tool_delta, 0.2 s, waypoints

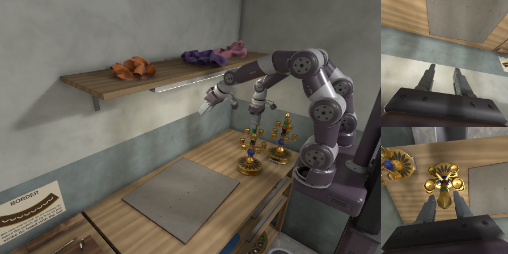R 375 539 1173, 0 100 0, -59 0 -81, 44. L 74 392 1011, -47 80 38, -64 -1 -77, 45. Base. Camera 843, 1 43 90, 100 -2 0

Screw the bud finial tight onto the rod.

R500500500500500443500 L500500500
